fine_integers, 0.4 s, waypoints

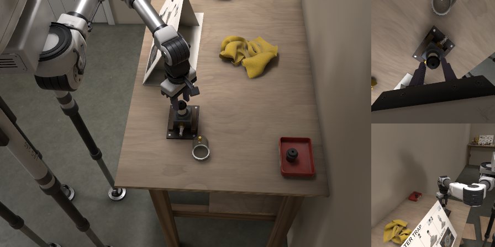R 542 74 915, -1 -1 -100, -66 -76 1, 39. Base. Camera 640 -677 1880, -7 57 -82, 100 3 -7
54166,7397,91550,29308,-10940,-43,3913,0,0,0

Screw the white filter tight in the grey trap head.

54093,7386,91604,31102,-3636,-115,3913,-35,41,-1
